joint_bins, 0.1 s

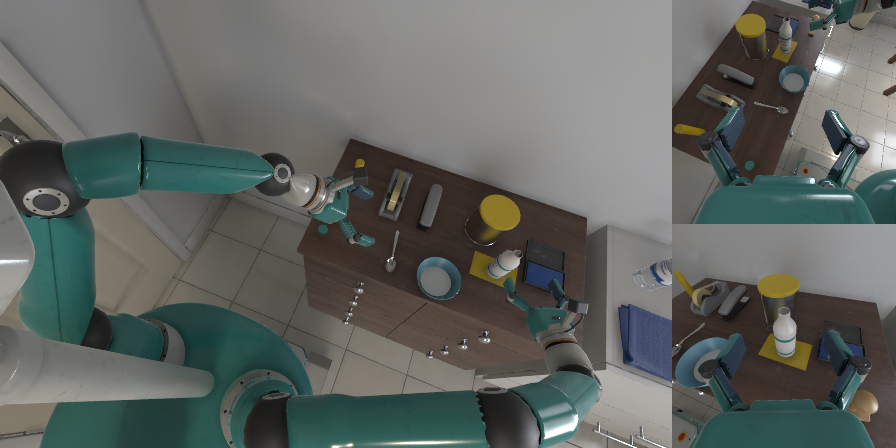R joints 61 45 67 74 67 54, 532 -612 149, 90 32 -29, 34 -94 0, 96. L joints -40 34 99 38 18 113, 469 -214 283, 27 -74 -62, -94 -35 0, 96. Torso joints 529. Camera 133 -236 891, 44 12 -89, 36 -93 5

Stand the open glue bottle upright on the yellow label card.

128 127 129 128 128 128 255 128 128 128 128 128 128 255 128
